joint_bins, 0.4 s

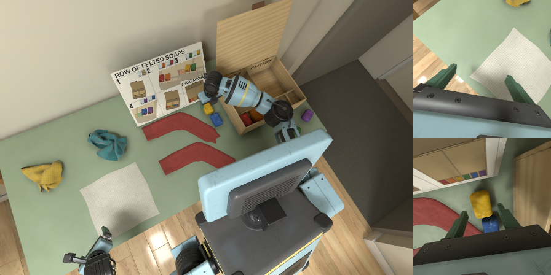R joints 121 20 -85 62 88 -94 42, 646 -155 881, -1 0 -100, 0 -100 0, 66. L joints 143 123 -92 139 -107 88 -136, 306 545 937, 44 25 -86, 50 -86 0, 110. Torso joints 339. Base. Camera 268 181 1868, 21 -23 -95, -49 -87 10

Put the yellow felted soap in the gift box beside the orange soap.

119 128 122 128 125 140 128 153 128 128 127 128 127 128 128 255 129 128 128 128
